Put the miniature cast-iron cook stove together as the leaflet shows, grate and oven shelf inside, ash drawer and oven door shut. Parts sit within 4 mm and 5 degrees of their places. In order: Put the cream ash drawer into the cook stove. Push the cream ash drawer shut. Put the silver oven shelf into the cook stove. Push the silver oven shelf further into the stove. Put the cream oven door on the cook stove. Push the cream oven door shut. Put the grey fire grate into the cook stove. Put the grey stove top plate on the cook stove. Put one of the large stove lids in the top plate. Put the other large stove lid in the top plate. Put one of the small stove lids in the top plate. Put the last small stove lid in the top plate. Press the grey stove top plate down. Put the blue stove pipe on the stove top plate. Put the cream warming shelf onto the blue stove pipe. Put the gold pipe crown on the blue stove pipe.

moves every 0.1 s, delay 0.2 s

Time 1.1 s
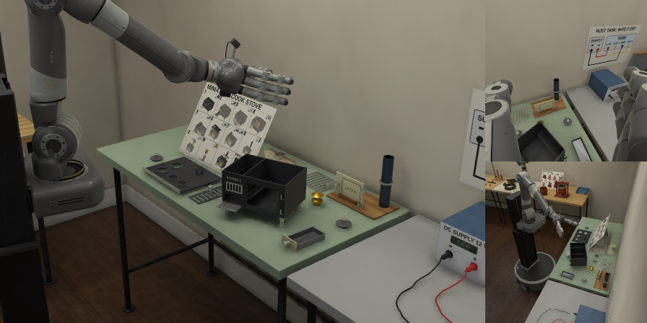C525 R520649703595522522523500403152t500408676i530590678m500590678r470590678e373581669

hold
Ri500503499r500503499
Ri500513494r500513494
Ri500520490r500520490
Ri500528483r500528483
Ri500522485r500522485
Ri500512491r500512491
Ri500506495r500506495
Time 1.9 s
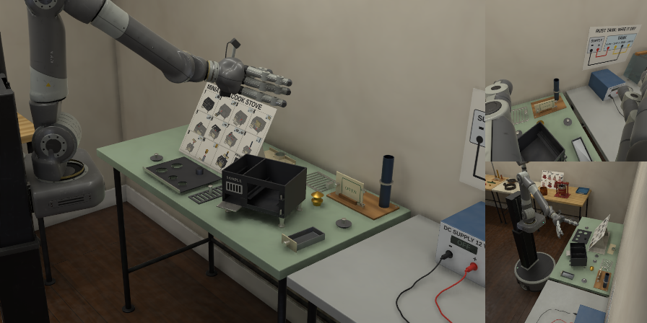C525 R520649703595522522523500403152t500407676i530618663m500590678r470618663e373581669

Ri500503497r500503497
Rt500501500m500499500
R501501499t500509500i500502498m500491500r500502498
R502502498t500512500m500488500
R502502498t500511500m500489500
Rt500509499m500490499
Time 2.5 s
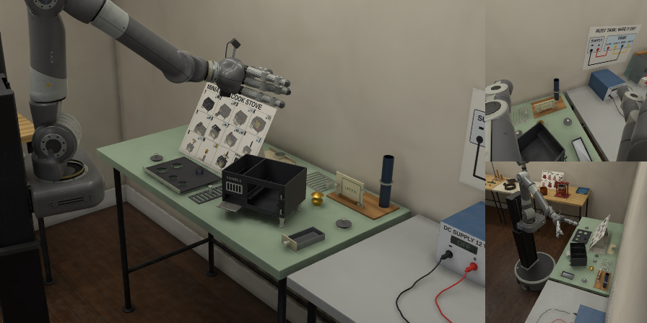C525 R521650703595522522523500403144t500415677i530621660m500582679r470621660e374581669

Rt500507499m500489499
Rt500507499m500489499
R500501500t500507500m500488500
Rt500507500m500487500
Rt500508500m500487500
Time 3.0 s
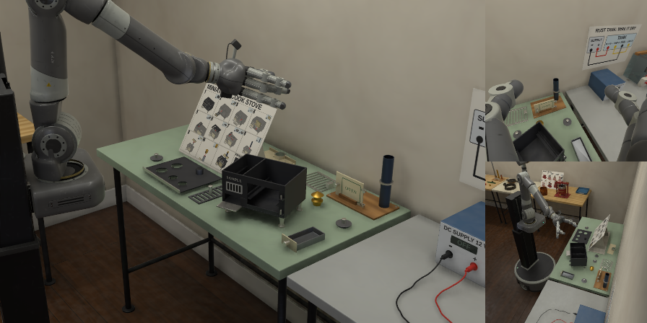C525 R521650702595522522523500403118t500426676i530622660m500567678r470622660e374581669

R502502498499500501500t500509500m500488500
R505506495498501502500t500509500m500495500
R508510492497502503500t500509500m500495500
R510514489496503505500t500509500
R512518486494503506500t500510500m500497500
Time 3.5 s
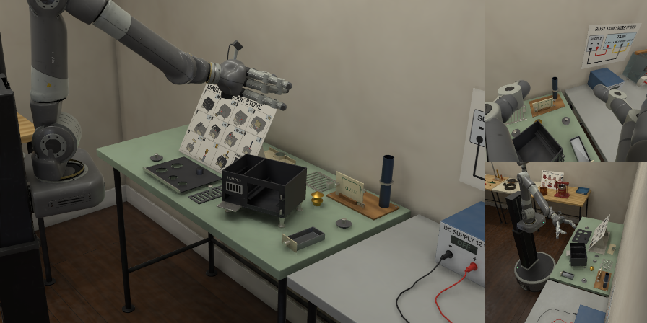C525 R522652701595525521522498402091t500436676i530622660m500551678r470622660e376581669

R514523484493503507500t500510500
R516526482493503509500t500501500i500502498m500493500r500502498
R515530481492502511500t500510499i500499500m500480497r500499500
R514532481492501512500t500502500i500503497m500497500r500503497
R513535482493501512500t500503500m500506501
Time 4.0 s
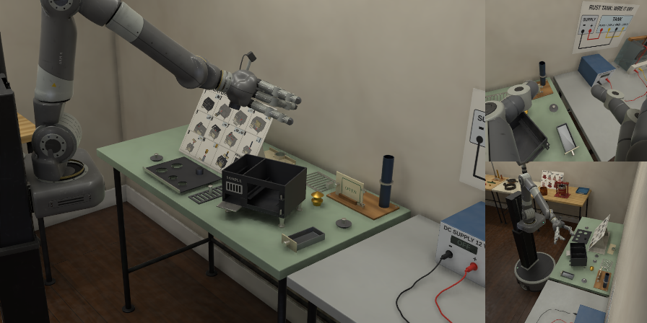C525 R530664692591539512518489402075t500447676i530621660m500545678r470621660e387582670

R512537483493500513500i500508493r500508493
R511538485493498514500i500505496r500505496
R509538486494496514500i500505496r500505496
R508537488496495513500i500501499r500501499e529510493
R507535491497494512500e528511495
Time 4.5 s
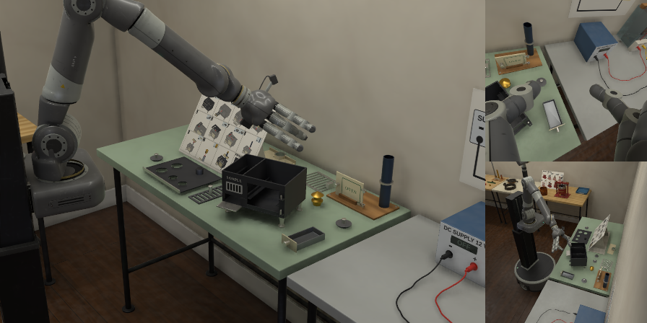C525 R536685683578562507523481405074t500450676i530624658m500547678r470624658e403587670

R505534496498492512500e528512497
R505531498499492510500e526512497
R504527498500492508500i500502498r500502498e523512497
R503524499501492507500e521512497
R504521501502492506500e519512497
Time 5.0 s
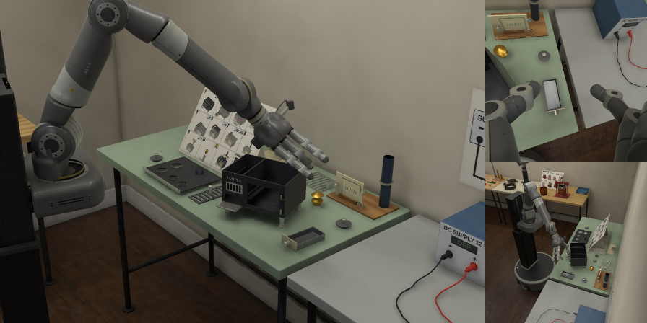C525 R539704680562577513539484409074t500450676i530623659m500547678r470623659e417593668

R504517502502493505500e517511497
R503514502502494504500e513509497
R502510501501495503500e510507497
R501508501501496502500e508505498
R501505501e505503499
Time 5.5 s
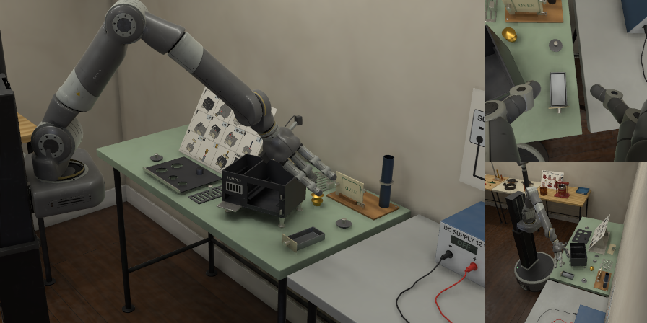C525 R541714681551583524553491416074t500450676i530623659m500547678r470623659e426599666

Re502501499
hold
hold
hold
hold
B499500495
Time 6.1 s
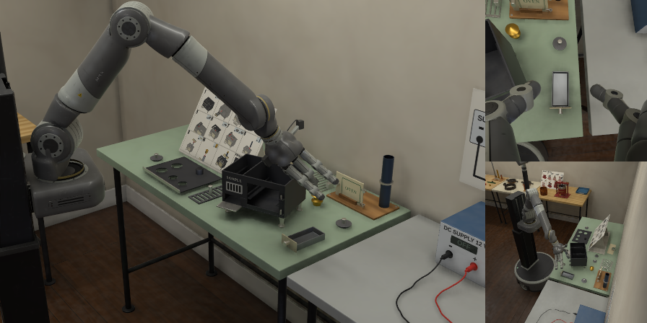C525 R541716681550583525554493416074t500450676i530623659m500547678r470623659e427599666

B499500486
B498500475
R500500498 B496500466
B495500457
B495500449
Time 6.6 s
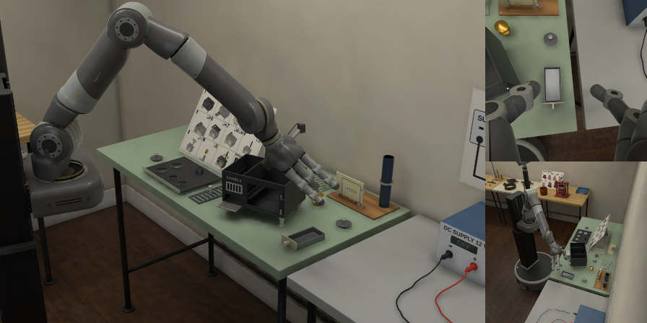C525 R541716668552583522548492413074t500450676i530623659m500547678r470623659e426599661

R500500499 B494500441
B493500435
B493500430
B493501426
R500500500 B492501422
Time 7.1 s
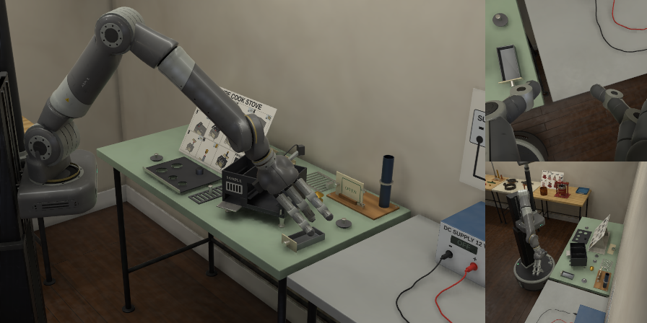C525 R534716624555583509527492404074t500450676i530623659m500547678r470623659e421599643

R500500499 B491501421
B491501420
B492501421
B492501423
B493501427
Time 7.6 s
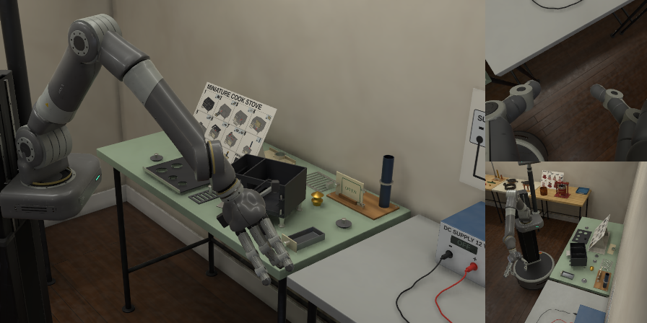C525 R511716571556583492497493400074t500450676i530623659m500547678r470623659e408600623

B493501432
B493501438
B494500444
R500499501 B495500452
R501500501 B496500460
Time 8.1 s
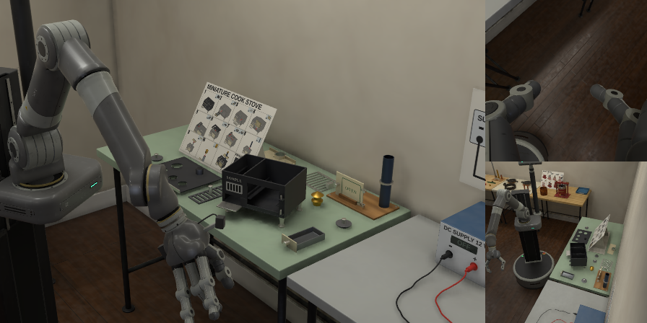C525 R479716534552583479473493404074t500450676i530623659m500547678r470623659e393600610

B497500469
R501500501 B498500479
R501500501500500500500 B499500489
R502500502
R501500501
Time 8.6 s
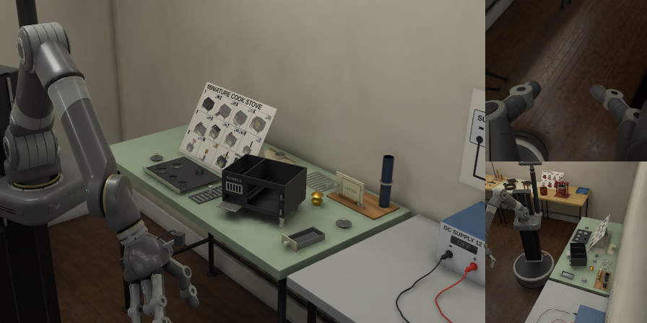C525 R464716522550583474463493407074t500450676i530623659m500547678r470623659e386599606

hold
hold
hold
R506503512500498500500
R512506525500496500500
R518509539500493500500
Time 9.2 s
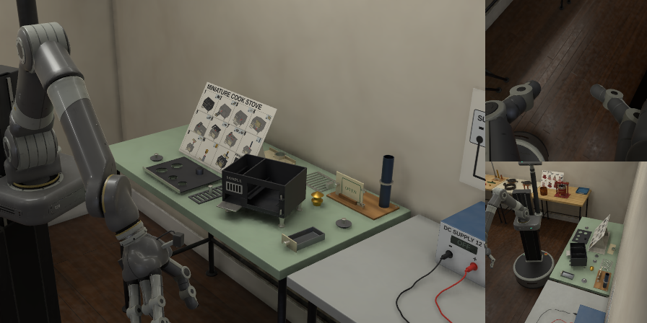C525 R465716524550583474464493407074t500450676i530623659m500547678r470623659e387599607

R522511548500491500500
R524512554500491500500
R526513556500491500500
R527513557500490500500i500503497
R527514557501490500500
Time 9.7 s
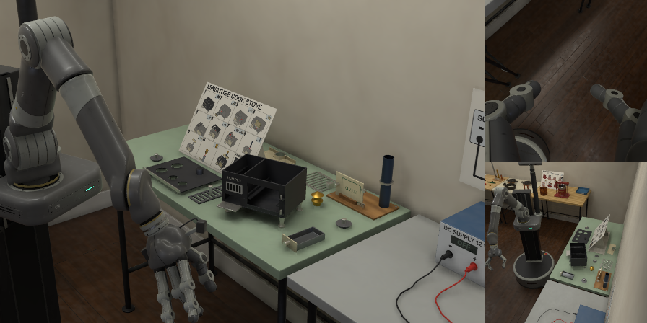C525 R478722550553583482479492403074t500450676i530623659m500547678r470623659e388597611

R526514557501490500500
R526513557500490500500
R527512557500490500500
R527513557501490500500
R527514557501490500500
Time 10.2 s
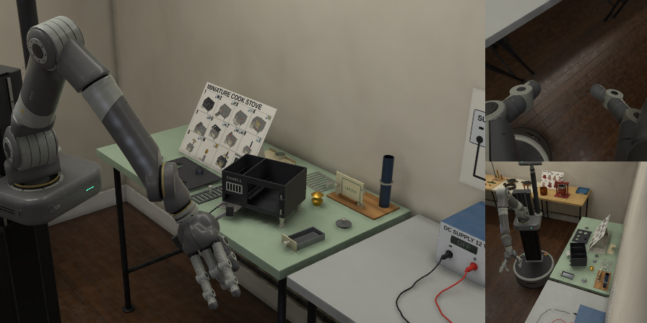C525 R493730581556583492497492400074t500450676i530622659m500547678r470623659e394599613

R526513556500490500500
R526513557500490499500
R527512558500490499500
R527513556500490500500
R527513557500490500500
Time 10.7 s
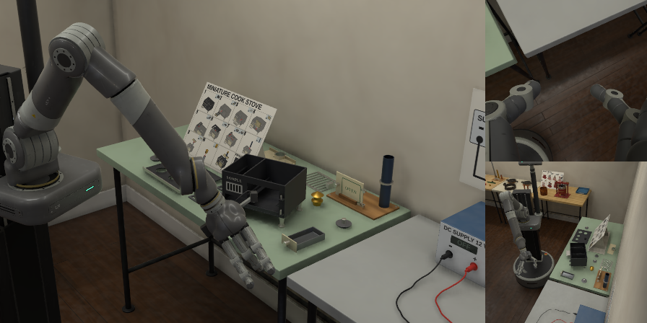C525 R508737613556583503516492402074t500450676i530622659m500547678r470623659e406604616

R526513557500490500500
R526512556500490500500
R527512556500490499500
R527513558501490499500
R527513556500491500500
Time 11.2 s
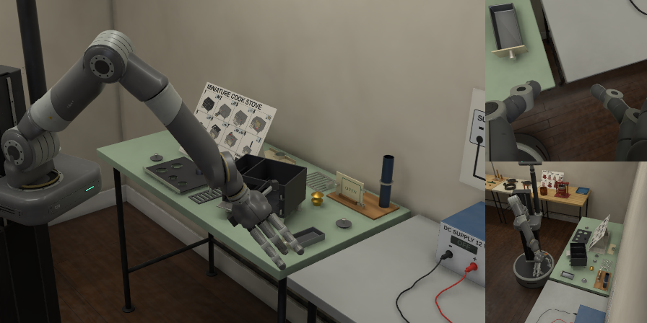C525 R523744645554583514535492407074t500450676i530622659m500547678r470623659e422612629

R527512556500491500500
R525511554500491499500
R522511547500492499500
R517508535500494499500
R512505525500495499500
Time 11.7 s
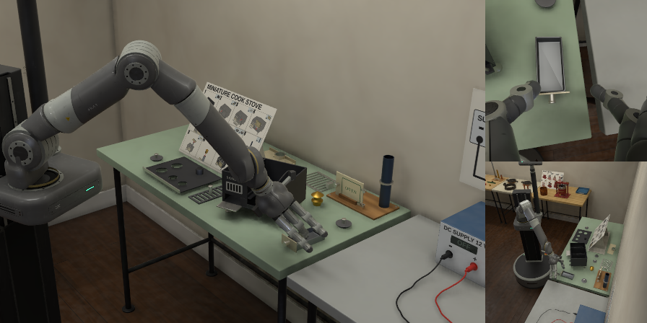C525 R538751674551583523551493414074t500450676i530622659m500547678r470623659e435623648

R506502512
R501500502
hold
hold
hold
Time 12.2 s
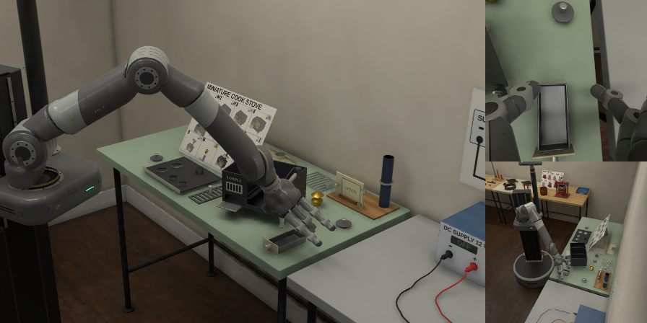C525 R541753681551582525554492416074t500450676i530622659m500547678r470623659e437626652

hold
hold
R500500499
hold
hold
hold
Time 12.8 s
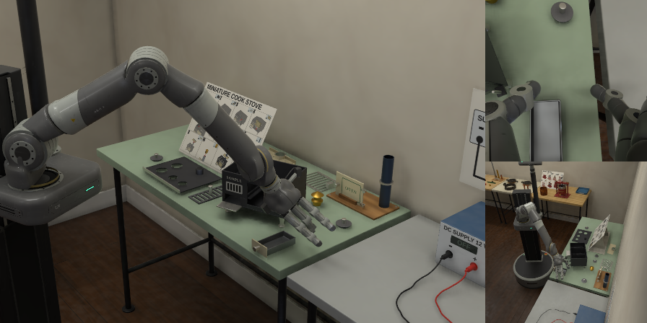C525 R541753681551582526554493416074t500450676i530622659m500547678r470623659e437626651

R488500501
R476501502500499501500
R468502502
R464503502500499500500
R461503502500498500500
R460502503
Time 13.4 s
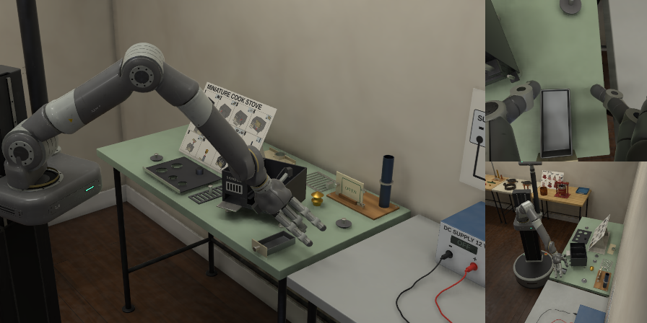C525 R530754682550583526555493417074t500450676i530622659m500547678r470623659e433621643

R463502503501498501500
R468504503
R478509502
R487514501500499500500
R494516500
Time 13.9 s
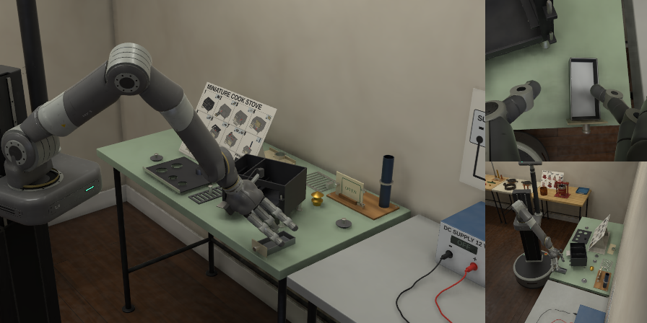C525 R511755683549583527557493418074t500450676i530622659m500547678r470623659e429620628

R498516500e508517488
R500515500e508517490
R500514500e506514493
R500508500e504510496
R500502500
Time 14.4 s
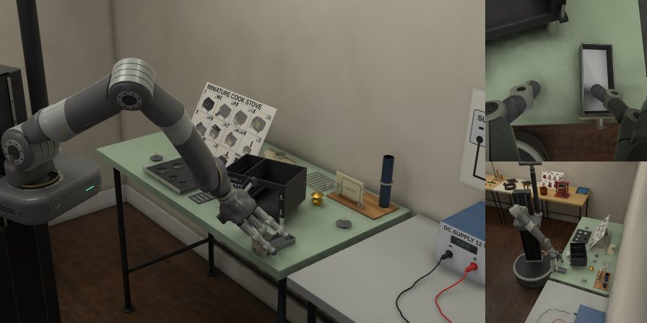C525 R508764684549583527558493419074t500450676i530622659m500547678r470623659e433628622

hold
hold
Rt500505500i500502498m500495500r500502498
hold
Rm500495500
